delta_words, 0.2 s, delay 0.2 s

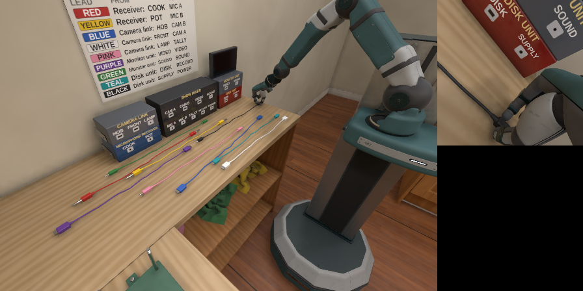R 226 523 1067, 11 99 11, -73 0 68, 5, tips 15 32 124, 16 61 126, 6 44 74. Base. Camera 540, 0 62 79, 100 0 0

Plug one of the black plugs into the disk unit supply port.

R right 0 tipaway 0 close 5t500503500i500495499m500500500 B500500500
